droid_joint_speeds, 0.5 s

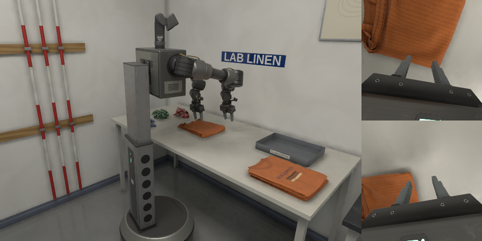R joints 78 5 -107 69 -56 -19 -41, 617 -36 127, 31 10 -95, 22 -97 -3, 51. L joints 83 2 -120 112 -71 -29 33, 410 78 128, 23 5 -97, 22 -98 0, 53. Torso joints 890. Base. Camera -647 -1426 736, 48 81 -32, 86 -51 1

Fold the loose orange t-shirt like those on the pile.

[-0.12, -0.35, -0.04, -0.43, 0.04, -0.01, -0.04, 0.51, -0.15, -0.34, 0.02, -0.48, 0.00, 0.06, -0.10, 0.52, 0.000, 0.000, 0.000, 0.000]
